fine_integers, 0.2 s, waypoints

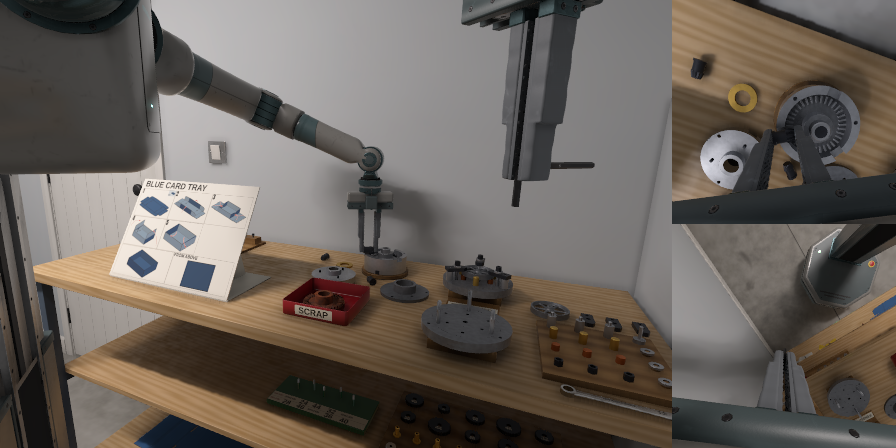R 426 -358 371, 0 0 -100, -6 100 0, 4. L 655 395 77, 0 0 -100, 95 -32 0, 30. Base. Camera 167 -599 390, 35 91 -21, 93 -36 1
42561,-35827,37057,1011,-31367,34,437,65489,39508,7731,25499,18278,-30,3033,0,0,0

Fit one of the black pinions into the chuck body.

42568,-35818,37067,1011,-31369,52,0,65504,39496,6829,25504,18271,-21,8,-5,3,-3
